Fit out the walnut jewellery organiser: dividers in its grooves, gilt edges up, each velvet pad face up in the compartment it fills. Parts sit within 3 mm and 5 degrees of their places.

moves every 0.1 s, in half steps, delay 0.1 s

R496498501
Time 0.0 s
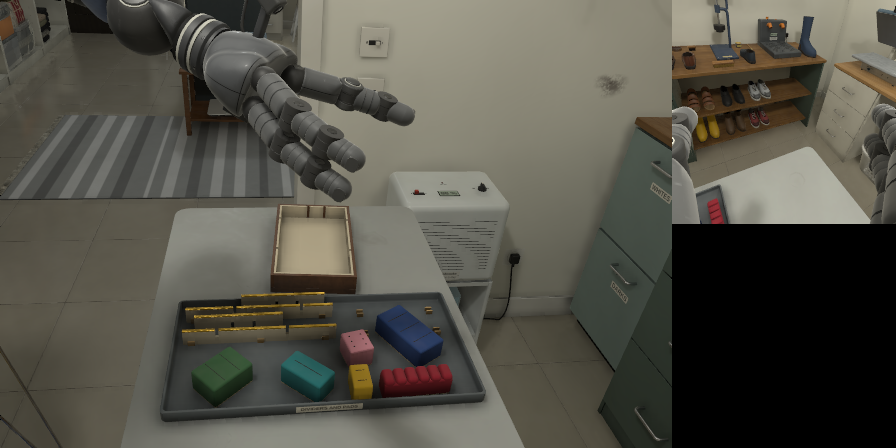C532 R507551373588530463463495407152t500408677i515590678m485590678e413439343

B495502500
B483507500
B469513500
B459517500
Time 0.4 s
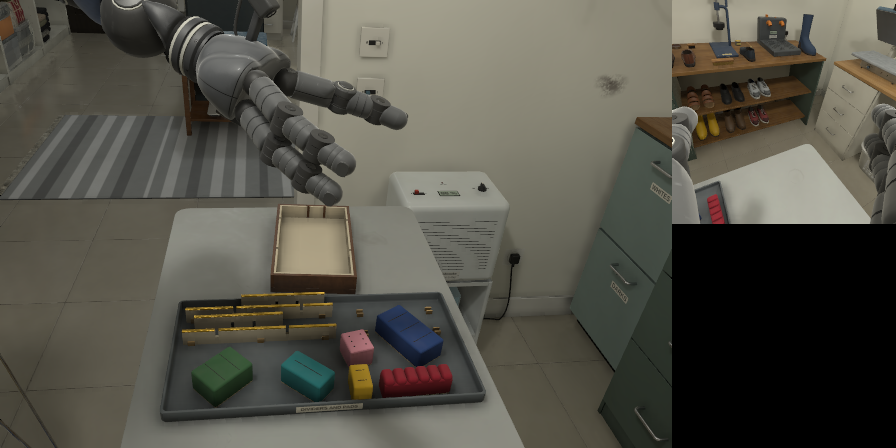C532 R501552373588530463463494407152t500408677i515590678m485590678e405439344

R487490504 B455518500
B458516500
B469512500
B484506500
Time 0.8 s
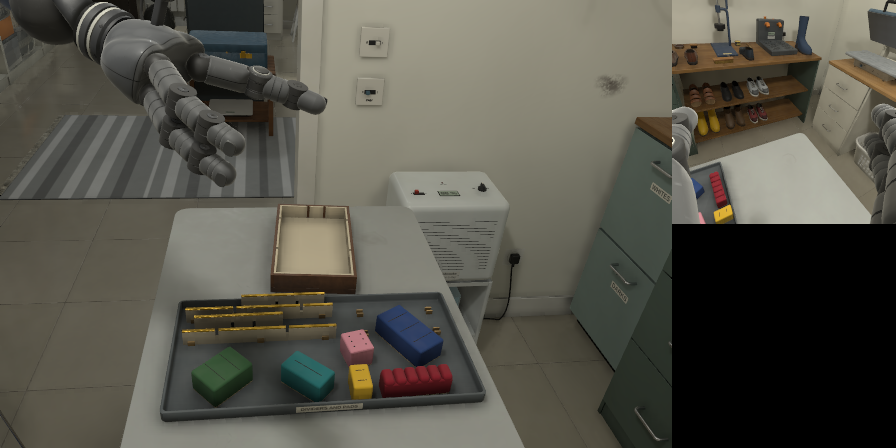C532 R481550375588529463463495407152t500408677i515590678m485590678e390439345

hold
hold
hold
hold
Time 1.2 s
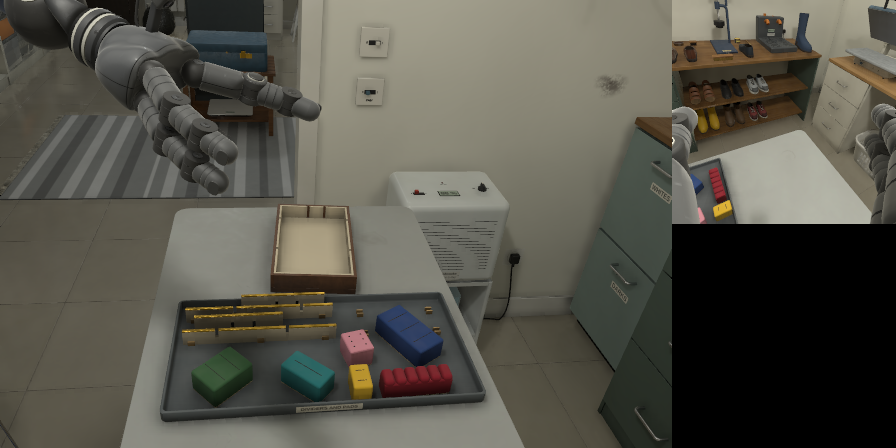C532 R482552374588530463463494407152t500408677i515590678m485590678e387440344

hold
hold
hold
hold
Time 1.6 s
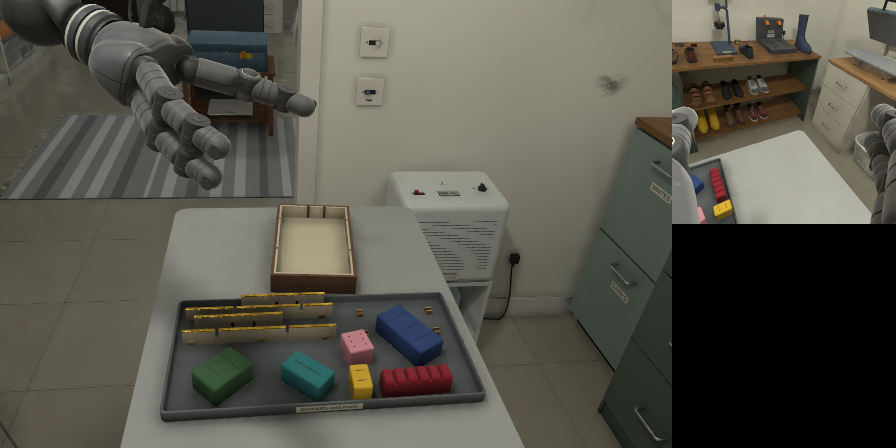C532 R480551375588530463463495407152t500408677i515590678m485590678e386439345

hold
R496502506501500502500t500502500i500498500m500498500e496498501
R494508508501498504500t500511500i500489500m500489500e492496502
R496518514503496510500t500512500i500488500m500488500e503502489
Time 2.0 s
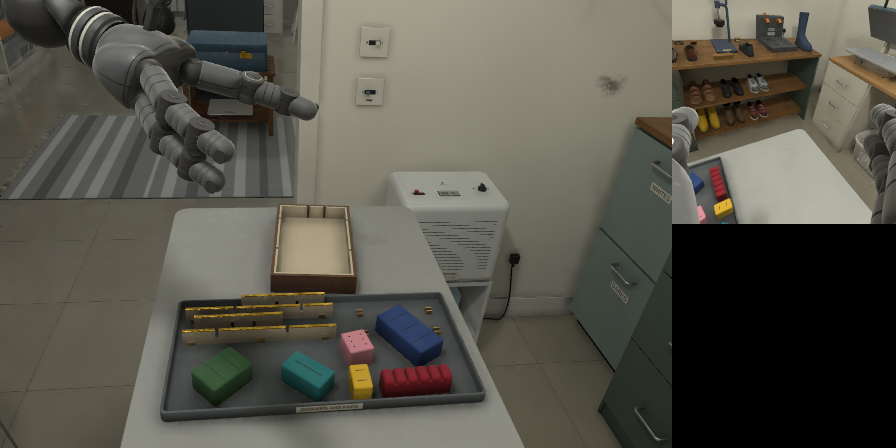C532 R480552375588531463463495407152t500410677i515588678m485588678e386439345

R498528520505494515500t500510499i500490499m500490499
R499542528507492521500t500508499i500490499m500490499
R498554532508492525500t500506500i500489500m500489500
R498560539509490529500t500506500i500488500m500488500
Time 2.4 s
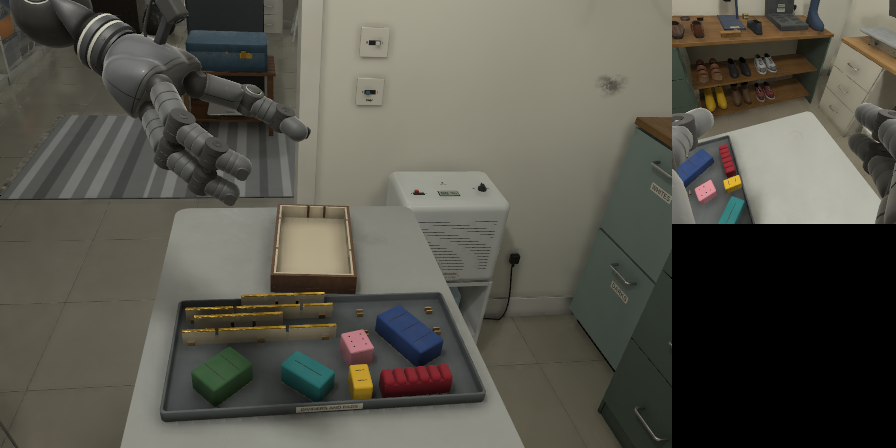C532 R480560380585543468468494406126t500424677i515572678m485572678e388440341

R497566543508488531500t500507500i500488500m500488500
R497568543508488531500t500507500i500488500m500488500e567544440
R497568543507488534500t500508500i500488500m500488500e587562432
R499568542507488534500t500508500i500488500m500488500e595574429
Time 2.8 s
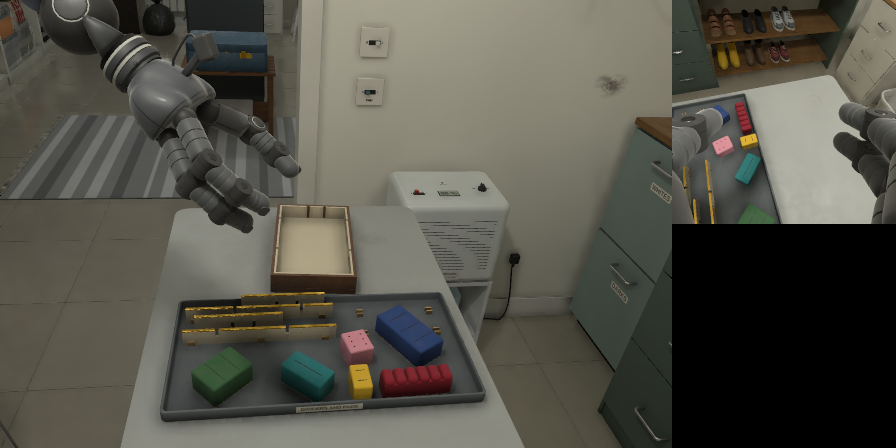C532 R480575389575562477476493403103t500433677i515558678m485558678e399447332

R500570540507488534500t500509500i500488500m500488500e581568446
R499568540506490532500t500509500i500488500m500488500
R497566543504490532500t500510500i500488500m500488500
R498568545504488532500t500509500i500488500m500488500e566564476
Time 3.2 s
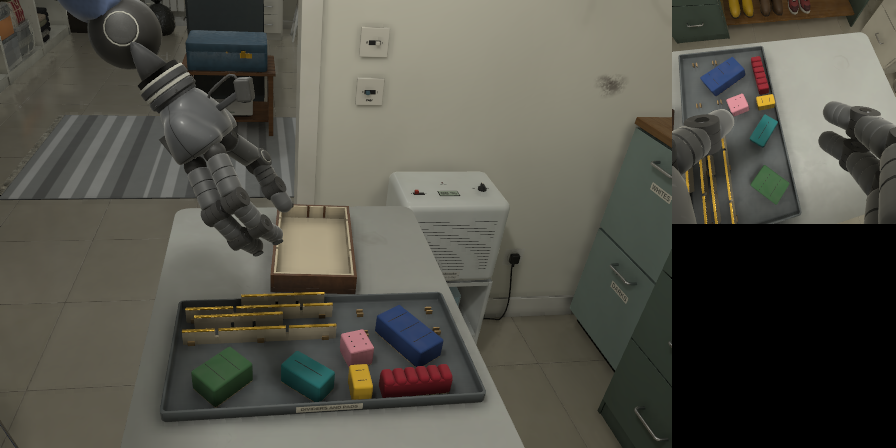C532 R480591397559579485486491401077t500443677i515543678m485543678e416460323

R502570544505488534500t500511500i500488500m500488500e582584467
R502570539505488534500t500512500i500488500m500488500e579584476
R500570540504490532500t500512500i500488500m500488500e565570493
R498568545504488532500t500512500i500488500m500488500e561570507
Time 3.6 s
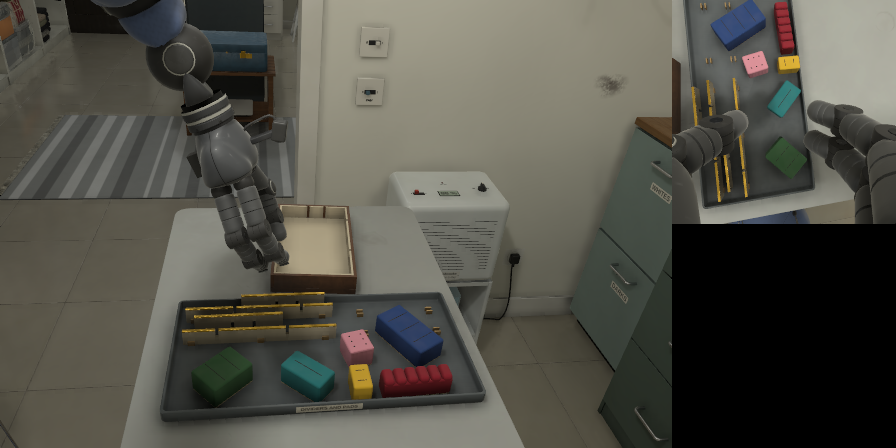C532 R480609408536593491497492400045t500459677i515527678m485527678e434477321

R498568545502488533500t500512500i500495500m500495500e571588506
R502570544500490534500t500513500i500495500m500495500e568586516
R503572541500490532500t500513500i500496500m500496500
R500568540498490526500t500502500i500499500m500498500
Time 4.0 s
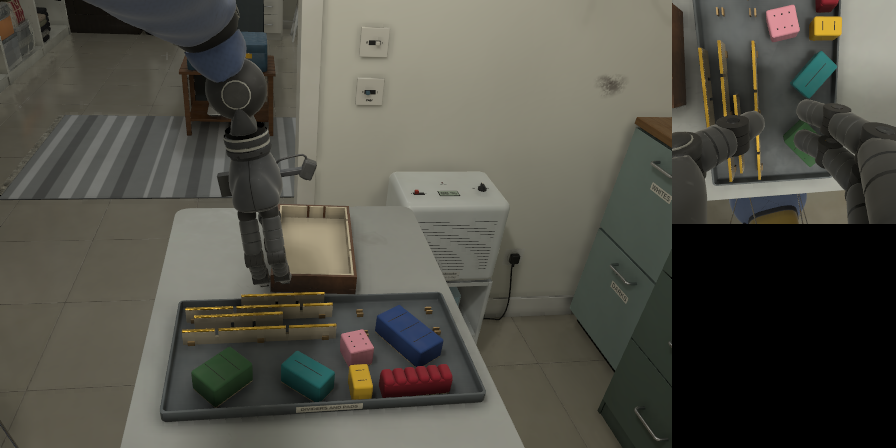C532 R480625417512599493507492401022t500475677i515519678m485519678e447493327

R497562537499492521500t500507497i500492498m500492498
R495554531500496513500t500504500i500499500m500499500
R497542522500498506500t500508498i500495498m500495498
R496528514t500514495i500490496m500490496
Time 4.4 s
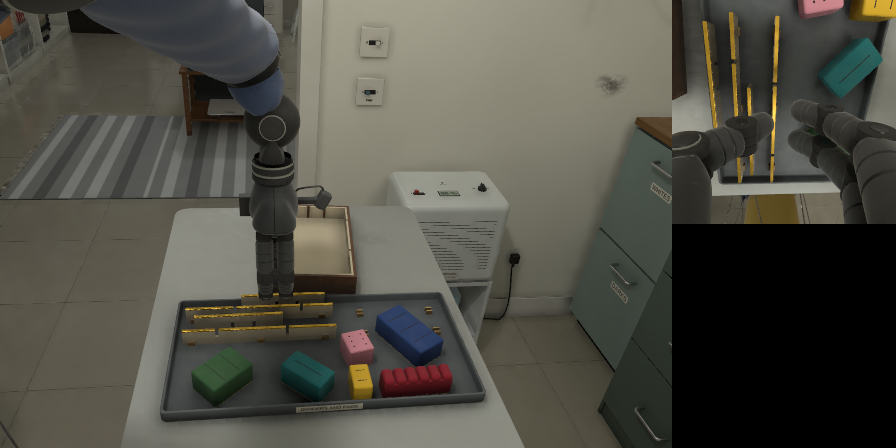C532 R479636423502600492512492401013t500480676i515515677m485515677e453500334

R499516509t500501500i500500501m500501500
R499506504t500496502i500505502m500505502
hold
Rt500497502
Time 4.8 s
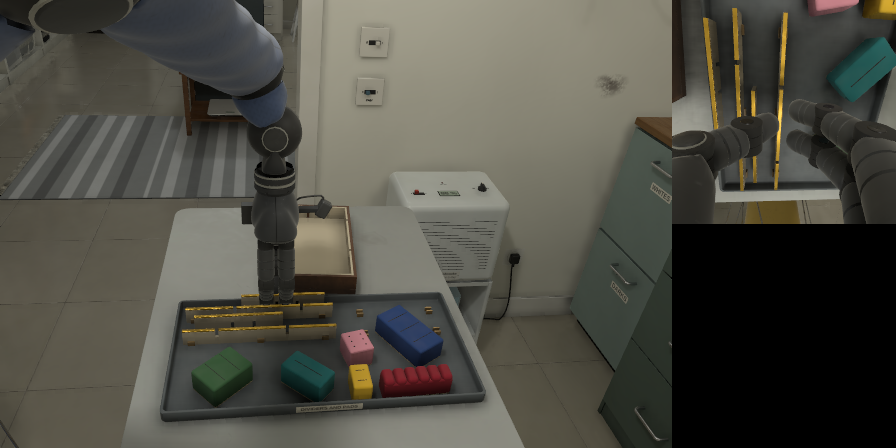C532 R479640424501600492512492401009t500483675i515515678m485515677e455504336

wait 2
R496498501
R494496502
R492496502
hold
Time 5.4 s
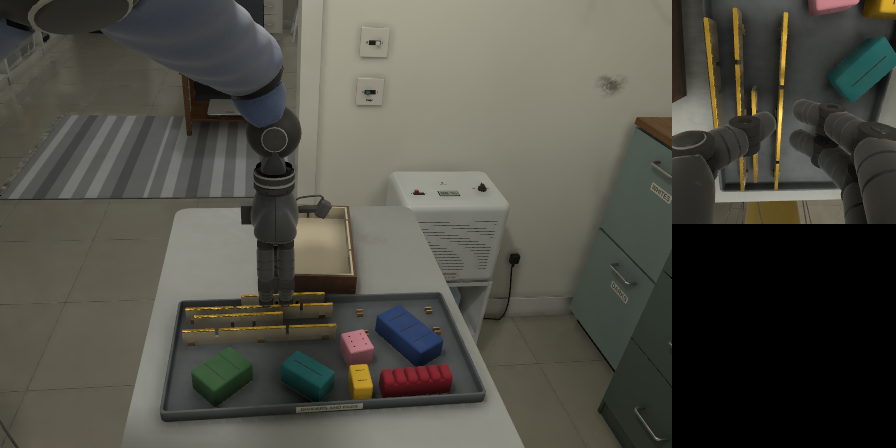C532 R479640424501600492512492401013t500481677i515517678m485516678e455504336

hold
hold
R503504501
R509514501
R520530502
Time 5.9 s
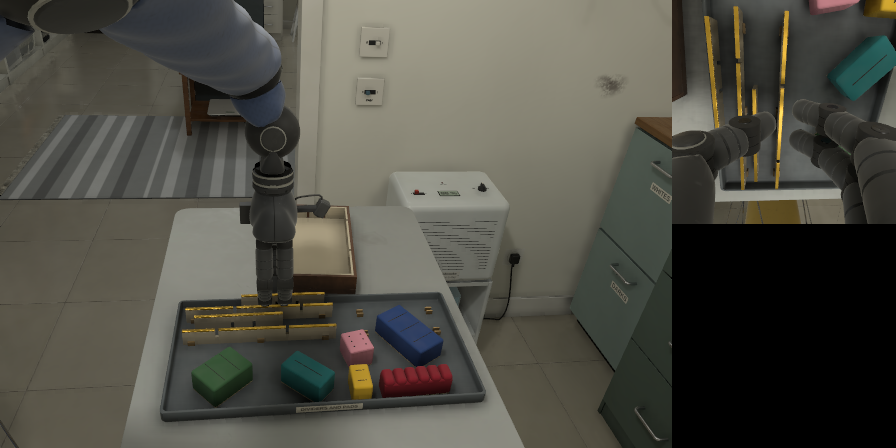C532 R479640425501600492512492401013t500481677i515517678m485516678e455504336

R528542503e528558497
R526546502e530566494
R519546500e521550501
R509540501e515532506
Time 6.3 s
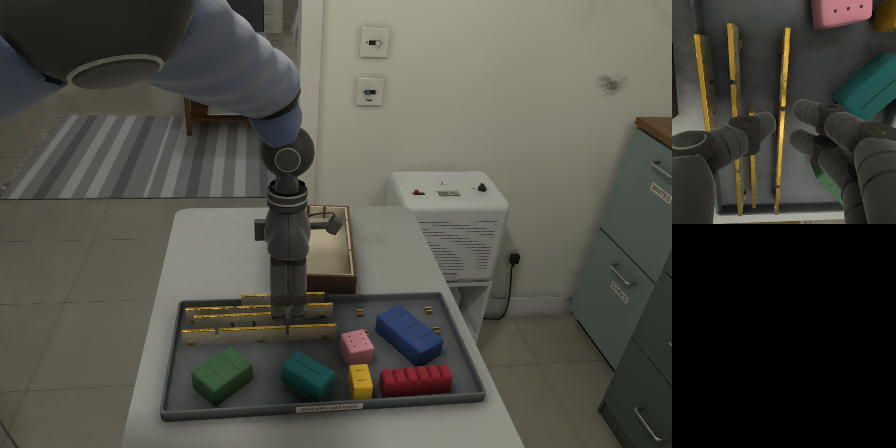C532 R485650425501600492512492401013t500481677i515517678m485516678e460515337

R501534502
R496526501
R496520501t500505500i500496500m500496500
R498512501i500495500
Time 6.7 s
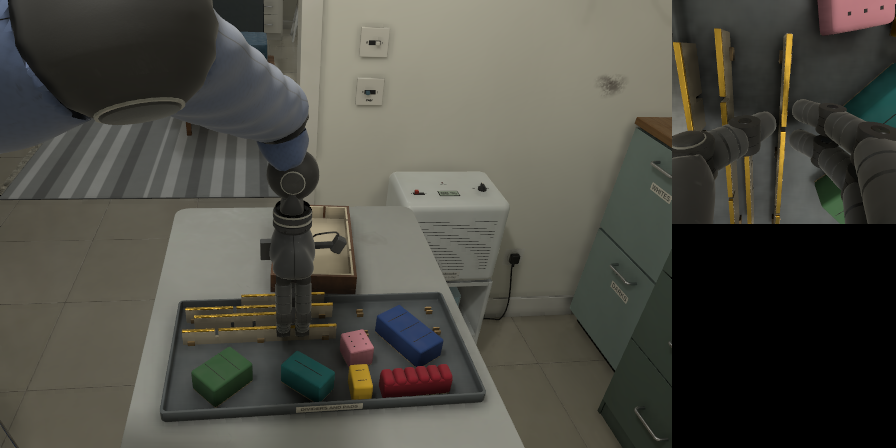C532 R486657425501600492512492401013t500481677i515517678m485516678e462518338

R498506501t500506500m500495500
R498500501t500506500i500495500m500495500
Rt500506500i500495500m500495500
Rt500505498i500497499m500497499
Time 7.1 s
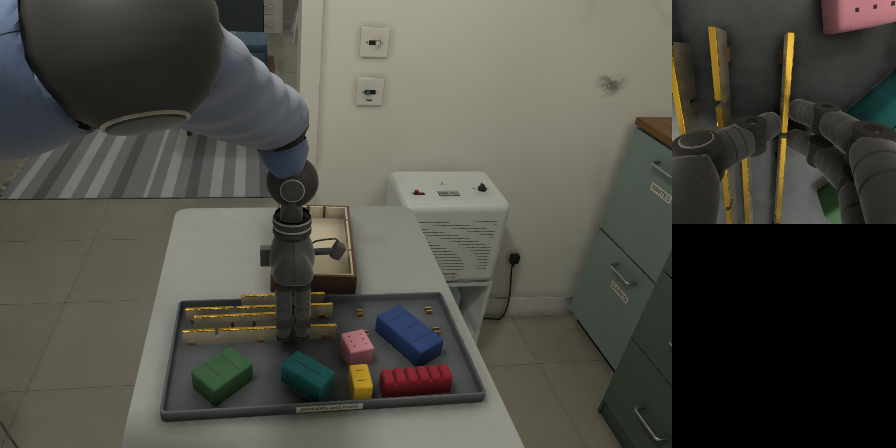C532 R486659425501600492512492401002t500487677i515512678m485512678e462520339

Rt500516491i500489494m500488494
Rt500525485i500481490m500480490
Rt500528484i500478489m500478489
Rm500478489
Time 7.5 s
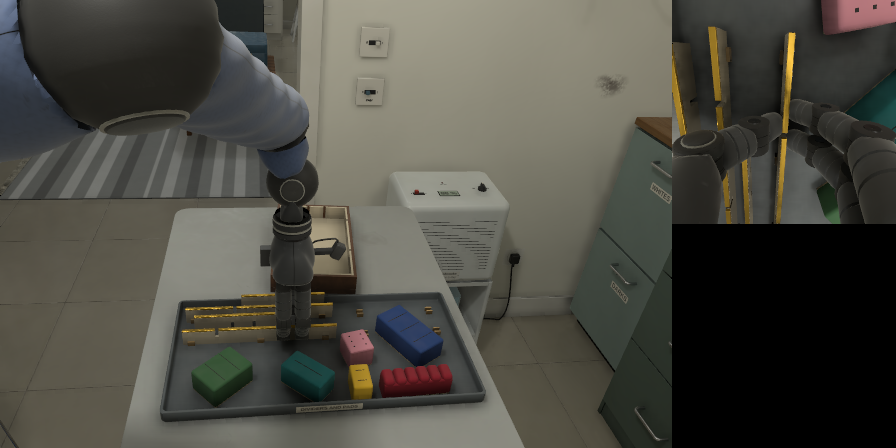C532 R486659425501600492512492401000t500489676i515511677m485511678e462520339

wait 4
R498496501
hold
hold
hold
R499492503
R499486503501500502500
R499478503499500504500
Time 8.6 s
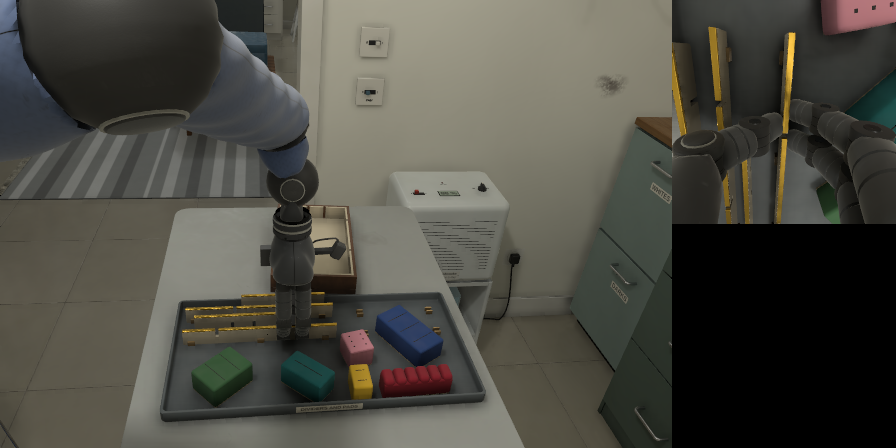C532 R486658425501600492512492401000t500490676i515511677m485511678e462519338

R499470503
R497450503499500503500
R496432501
R497414503500502500500e479454492
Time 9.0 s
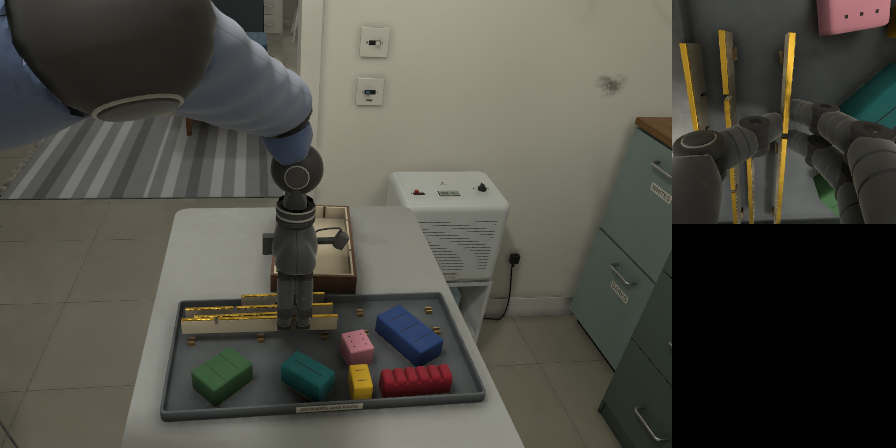C532 R486652425499600492512492401000t500490676i515511677m485511678e461516338

R499408511500510500500e479452499
R506422536500532500500e491474524
R512446563500558500500e504498549
R518474580500572500500
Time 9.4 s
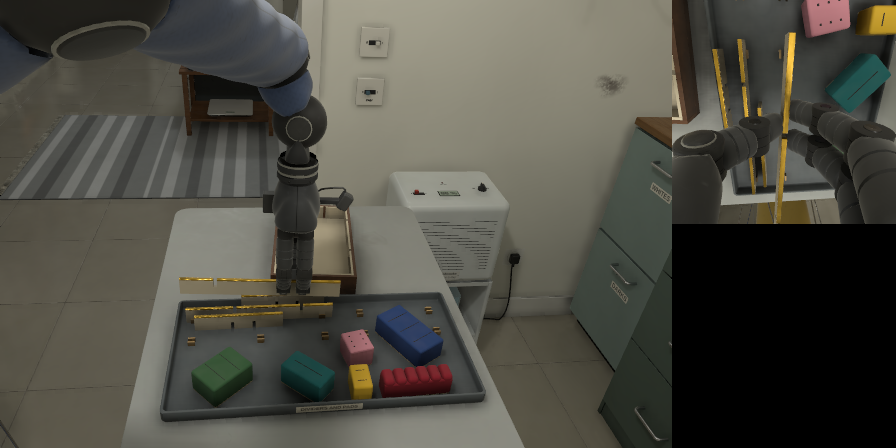C532 R487635428498600493502493400000t500490676i515511677m485511678e457507338

R520490586499578498500
R517498585499580498500e509516579
R515498585499578498500e503510581
R515496585499578498500e507524573
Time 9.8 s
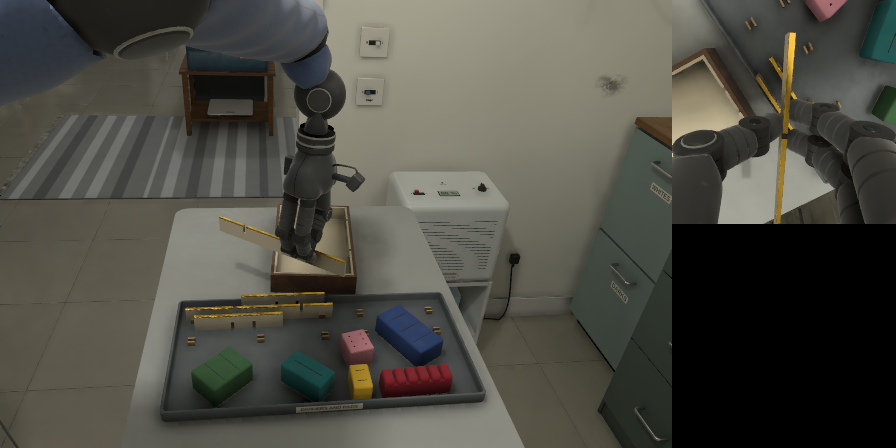C532 R491632446495600494448492415000t500490676i515511677m485511678e459510353

R517498583499580498500e504524577
R519498584499580498500e498518578
R517500585499578498500e502530571
R515512577501566497500e508546563
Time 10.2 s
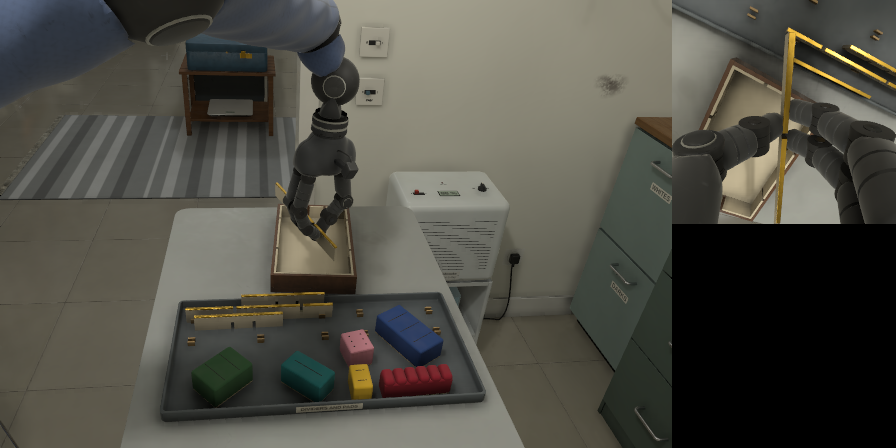C532 R495632464492600496409491459000t500490676i515511677m485511678e459513370

R515528565501550497500
R508532544499530498500
R504526524
R499514509
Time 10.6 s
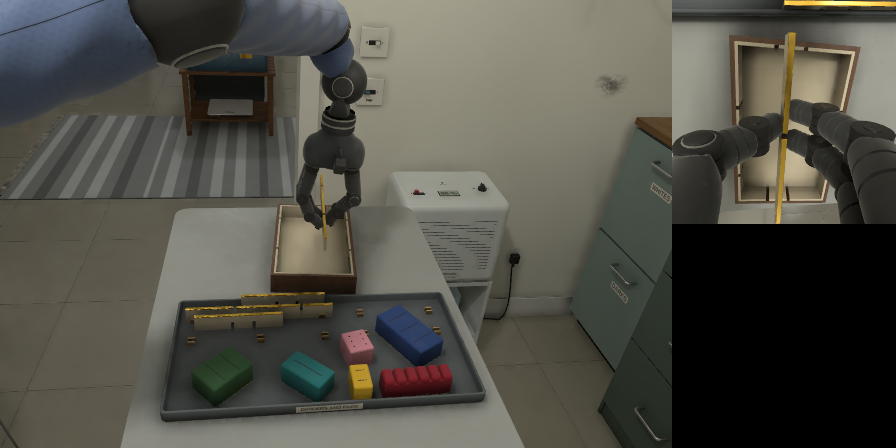C532 R499638478492600499400492497000t500490676i515511677m485511678e460523383

R497502503502500499500
hold
R498498501
R498498501
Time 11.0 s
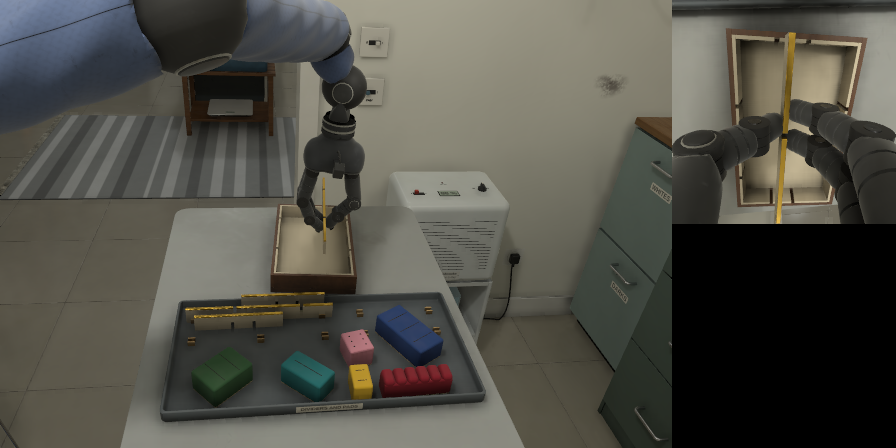C532 R499639479492600499400492497000t500490676i515511677m485511678e460524382

hold
R498504501
R500514500
R503526501
R505536503
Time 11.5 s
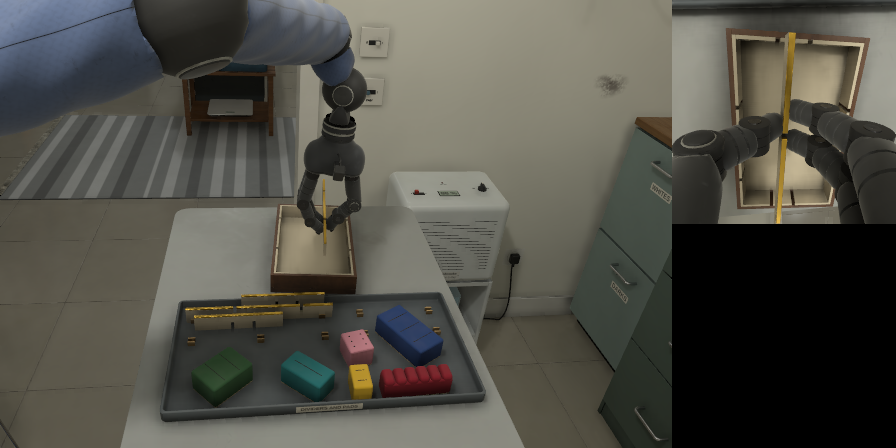C532 R499641479492600499400492497000t500490676i515511677m485511678e461525382

R506538500501498502500
R504530501
R500518500
R498506501
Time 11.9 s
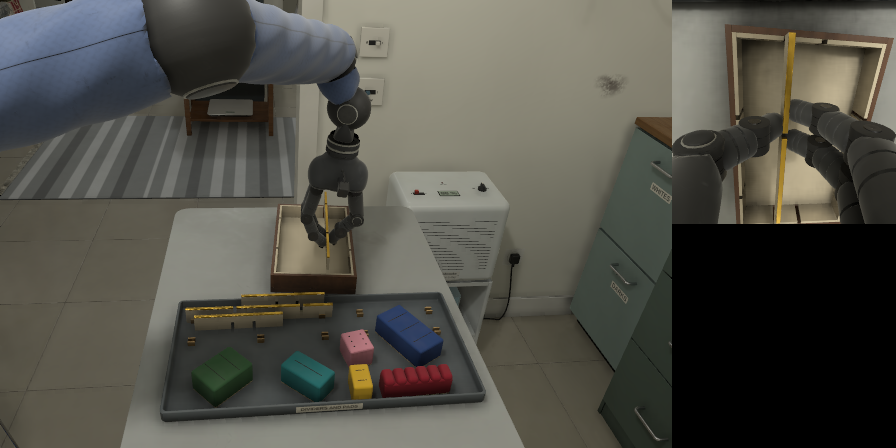C532 R501648479491600499401491496000t500490676i515511677m485511678e462530384

hold
hold
hold
R496502501
R496506501
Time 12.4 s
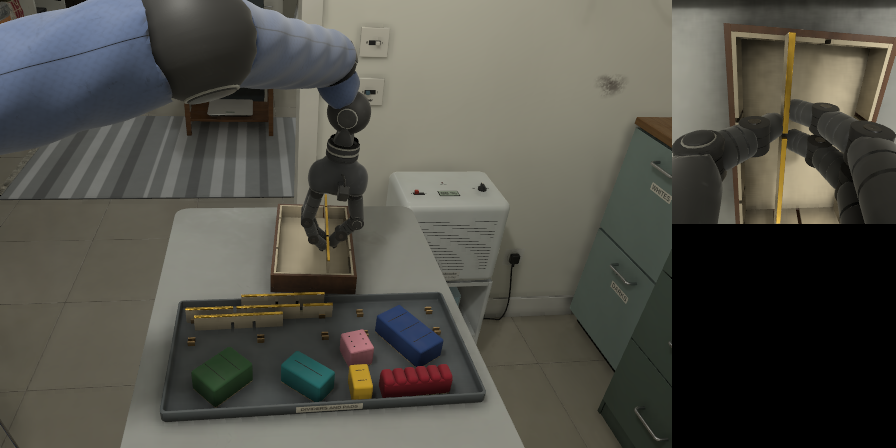C532 R501650479491600500400491496000t500490676i515511677m485511678e462531384

R496508501
R497508503
hold
R498500501
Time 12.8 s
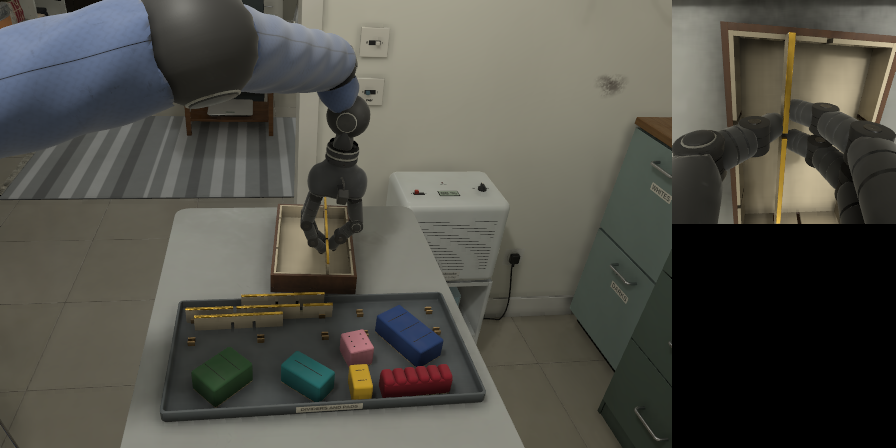C532 R500652479491600500400491496000t500490676i515511677m485511678e463532384

hold
hold
R498502501
R498510501t500526485m500477488
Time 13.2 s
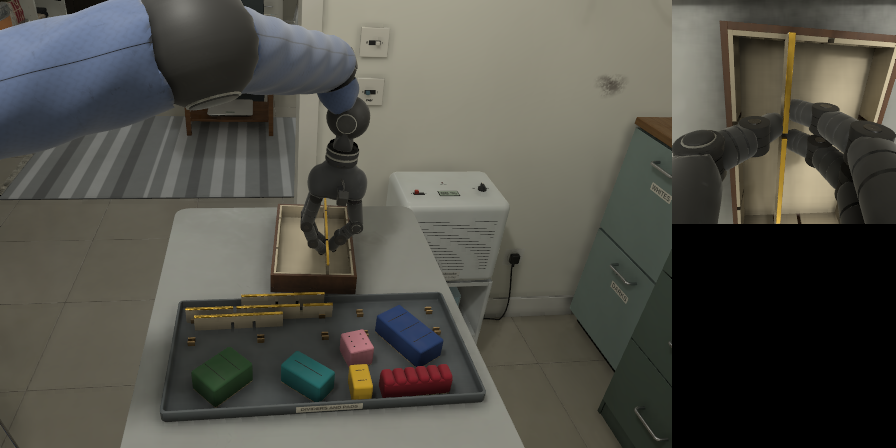C532 R501652479491600500400491496000t500490676i515511677m485511678e463533384

R496518501
R498522501
R498520501
R498514501t500520490i500483493m500483492
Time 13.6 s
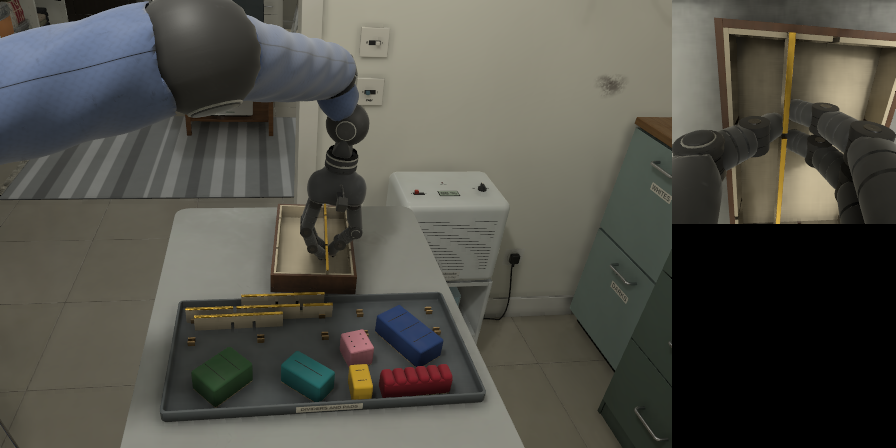C532 R501656479491600500400491496000t500490676i515511677m485510677e463535384

Rt500507497i500494498m500494498
Rt500499500i500501500m500501500
Rt500498500i500502500m500502500
Rt500497500i500503500m500503500
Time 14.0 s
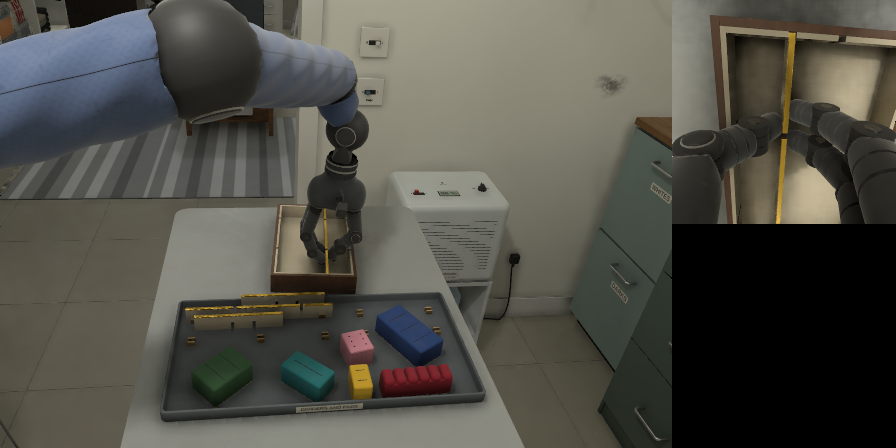C532 R501658479491600500400491496002t500488676i515512678m485512678e463536384

Rt500496500i500504500m500503500
R496498501t500495500i500504500m500504500
Ri500502500
Ri500501500
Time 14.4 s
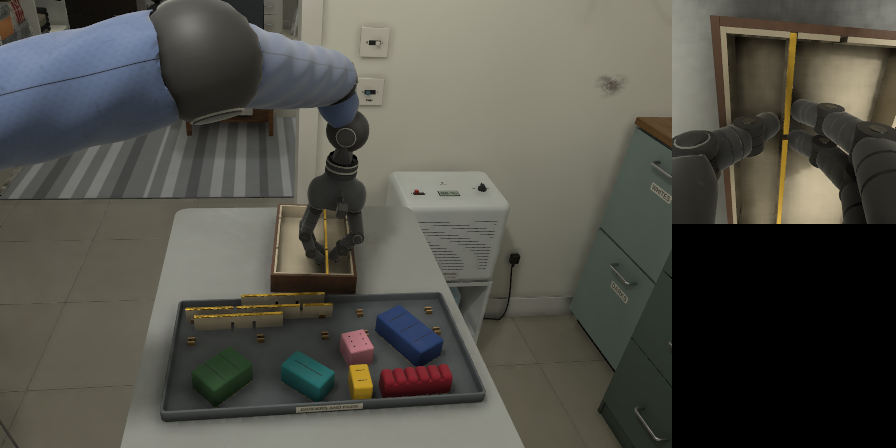C532 R501658479491600500400491496009t500484676i515516678m485515678e464536384

hold
hold
hold
R498484501
R498468501e494484508
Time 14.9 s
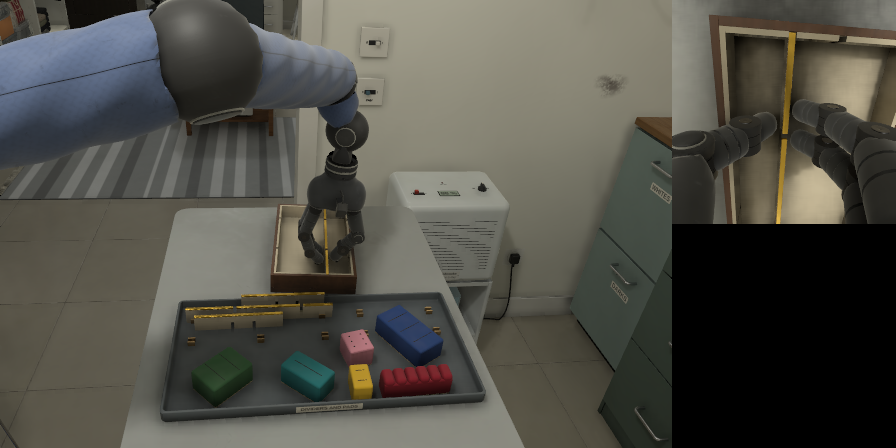C532 R500658479491600500400491496013t500482676i515517678m485517678e464536384

R496444501e491468505
R492426496500506500500e491462499
R488424477500526500500e497464465
R480436458500548500500e499460439
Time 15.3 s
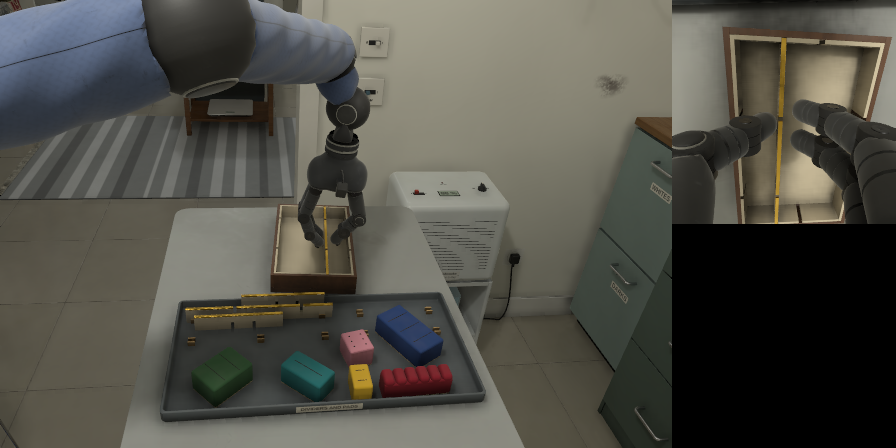C532 R500645478491600500400491500013t500482676i515517678m485517678e462529383

R476462440500564500500e507476420
R473484435500572500500e514504409
R473496435500574500500e518524406
R473498435500574500500e509512413
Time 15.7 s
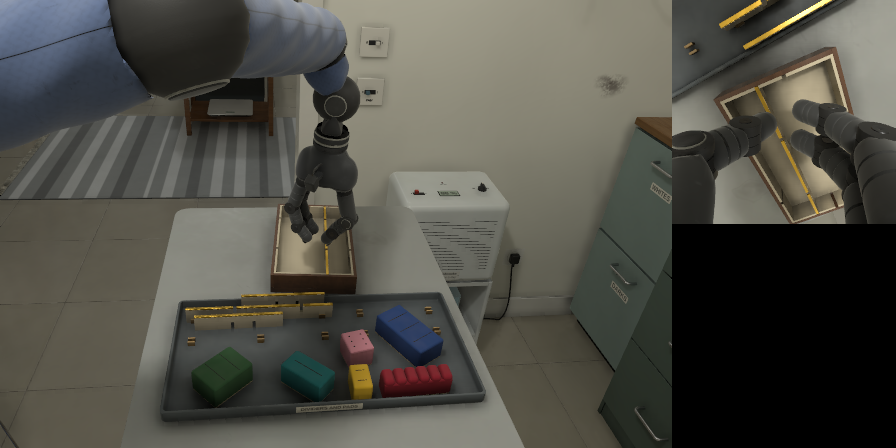C532 R494639464494600505415492552013t500482676i515517678m485517678e464525359

R471498436498574501500e499492420
R468498435498574501500e500502422
R470498434500572500500e501514420
R472506433500570500500
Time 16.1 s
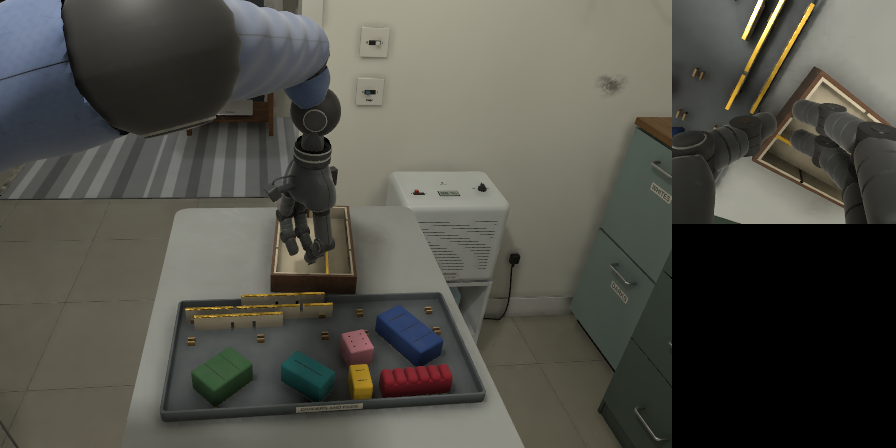C532 R489639449498600507455493589013t500482676i515517678m485517678e464524341

R474520441501560502500
R477534451499544503500
R485534467498524501500
R490526482
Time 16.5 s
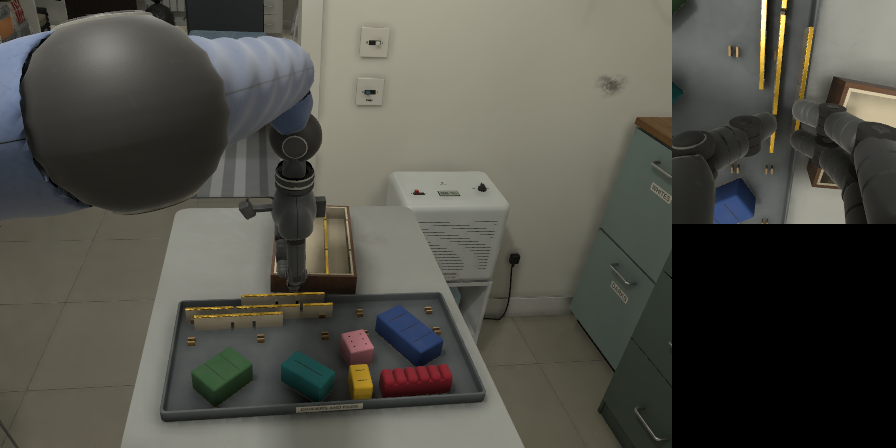C532 R485644439499600508486492599013t500482676i515517678m485517678e464529331

R494512494
hold
hold
hold
R499504503
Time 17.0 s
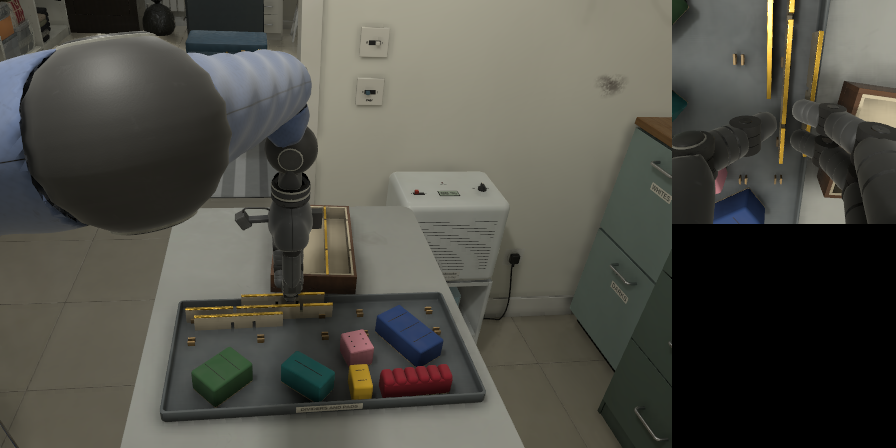C532 R484647437500600507487493599013t500482676i515517678m485517678e465532328

R499512503
R497522503
R497530503e506518504
R499532503e506518504
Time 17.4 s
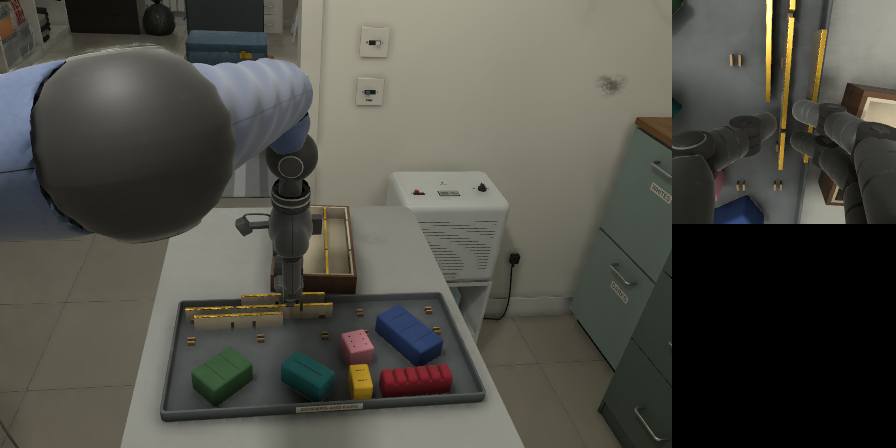C532 R484651437499600507487493599013t500482676i515517678m485517678e465534329

R498528501e505518503
R497522499
R496516501t500504500i500496500m500496500
R497506505i500495500m500495500
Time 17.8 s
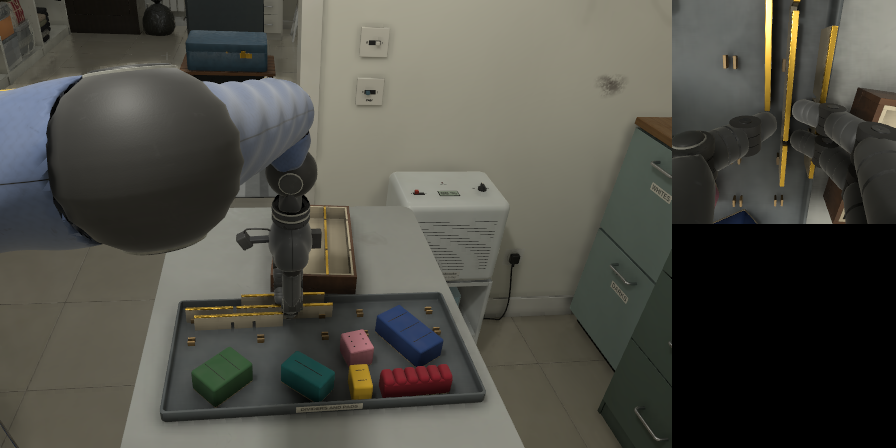C532 R484657437499600507487493599013t500482676i515517678m485517678e466536330

R498500507t500505500i500495500m500495500
Rt500505500i500495500m500495500
Rt500504500i500495500m500495500
Rt500501500i500499500m500499500
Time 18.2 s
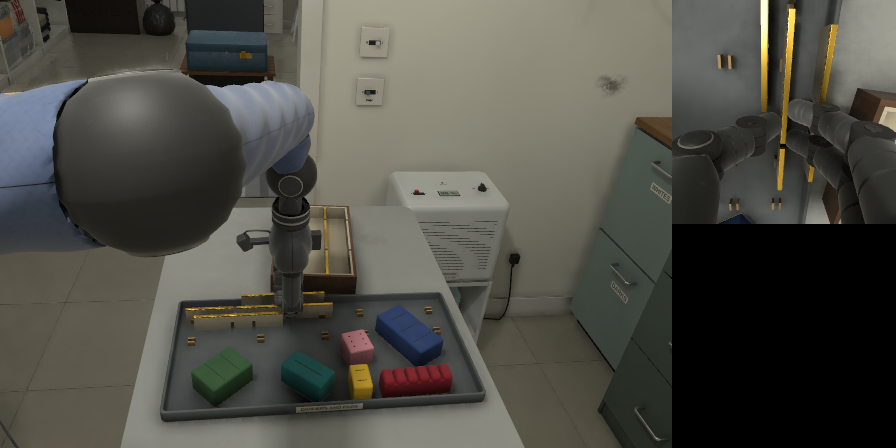C532 R484658438499600507487493599002t500487677i515511679m485512679e467537331

Rt500510495i500492496m500492496
Rt500521489i500484492m500484492
Rt500528484i500478489m500478489
R496496501
